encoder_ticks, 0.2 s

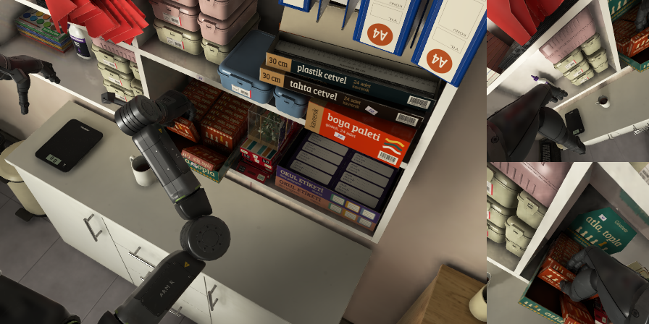R joints 97 19 -59 81 47 -96 53, 597 -83 533, 22 1 -98, 97 -8 22, 14, tips 16 33 123, 20 62 125, 4 62 124, -12 62 122, -28 61 109. L joints 144 42 -108 88 103 -84 43, 475 224 608, 0 0 -100, -100 0 0, 96, tips 15 12 123, 21 -106 124, 4 -106 125, -13 -107 122, -28 -104 102. Torso joints 382. Camera -74 -583 1470, 54 24 -81, 42 -91 0
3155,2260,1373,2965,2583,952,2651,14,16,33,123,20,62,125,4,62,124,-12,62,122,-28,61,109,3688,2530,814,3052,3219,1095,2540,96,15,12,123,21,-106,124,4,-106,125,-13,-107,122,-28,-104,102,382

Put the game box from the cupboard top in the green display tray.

3143,2260,1368,2970,2579,955,2655,0,15,49,117,20,50,120,5,58,122,-12,62,121,-28,60,109,3688,2530,814,3052,3218,1095,2540,96,15,12,123,21,-106,124,4,-106,125,-13,-107,122,-28,-104,102,382
